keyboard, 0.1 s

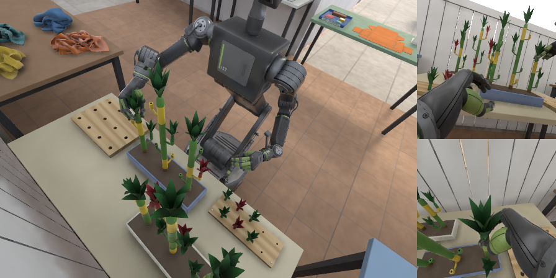R -199 588 538, 29 80 -53, -90 4 -43, 17, tips 15 27 124, 24 57 126, 6 61 126, -10 43 56, -22 42 51. L 225 798 507, -94 35 4, 24 56 79, 28, tips 14 -25 125, 24 -68 125, 6 -69 125, -10 -41 66, -21 -40 59. Base. Camera 872, 10 79 61, 99 -13 0

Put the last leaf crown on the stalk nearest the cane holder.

R> f4 x16
